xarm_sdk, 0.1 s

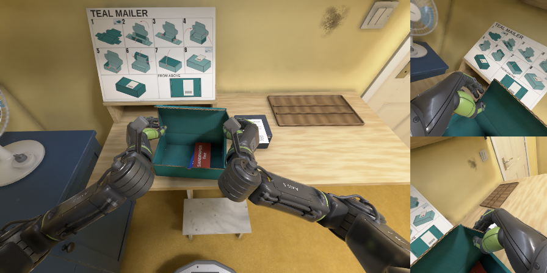R 482 -71 1022, 80 42 -43, 47 -88 1, 8, tips 13 37 123, 25 60 126, 4 61 125, -10 43 56, -22 42 51. L 485 136 1021, 77 -46 -44, -52 -85 -2, 15, tips 14 -33 124, 24 -64 125, 6 -61 125, -10 -41 64, -22 -40 58. Base. Head 0 49. Camera 100 0 1411, 66 0 -75, 0 -100 0
right.set_servo_cartesian([482.3, -71.4, 1021.9, 178.8, -64.7, 29.2])
right.set_gripper_position(72)
right.move_thumb(13.5, 37.2, 123.0)
right.move_index(25.1, 59.8, 125.6)
right.move_middle(4.1, 60.8, 125.3)
right.move_ring(-10.3, 43.0, 55.5)
right.move_little(-22.2, 41.7, 50.5)
left.set_servo_cartesian([485.4, 136.0, 1020.5, -178.0, -64.1, -33.2])
left.set_gripper_position(131)
left.move_thumb(14.3, -32.7, 124.0)
left.move_index(24.4, -64.4, 125.3)
left.move_middle(5.9, -60.6, 124.8)
left.move_ring(-9.8, -40.8, 63.6)
left.move_little(-22.0, -39.8, 57.5)
base.move(0.0, 0.0, 0.0)
head.move(0.0, 48.6)

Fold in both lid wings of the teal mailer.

right.set_servo_cartesian([482.4, -68.8, 1020.1, 178.4, -64.2, 30.1])
right.set_gripper_position(45)
right.move_thumb(13.5, 37.3, 123.0)
right.move_index(24.1, 54.9, 124.6)
right.move_middle(4.9, 59.9, 125.8)
right.move_ring(-10.4, 43.2, 55.3)
right.move_little(-21.9, 41.6, 50.4)
left.set_servo_cartesian([485.5, 134.0, 1019.8, -177.9, -63.8, -33.7])
left.set_gripper_position(103)
left.move_thumb(15.3, -33.7, 124.0)
left.move_index(23.4, -59.5, 124.3)
left.move_middle(6.0, -60.5, 124.8)
left.move_ring(-9.8, -40.5, 64.6)
left.move_little(-21.6, -39.5, 58.5)
